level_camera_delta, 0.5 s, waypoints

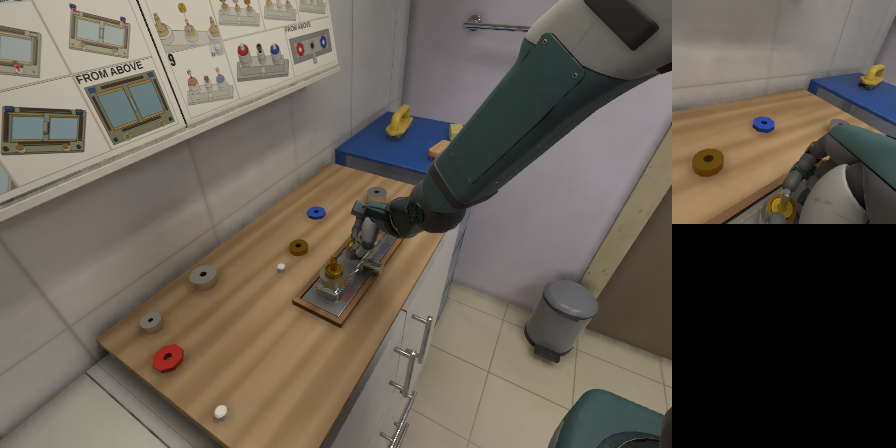R 23 438 504, -48 88 3, 6 0 100, 13, tips 17 27 107, 17 66 108, 7 43 73. Base. Camera 553, -1 61 80, 100 2 0

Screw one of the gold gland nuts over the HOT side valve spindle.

R499440500500500500499t500500500i500501500m500500501 B500500500
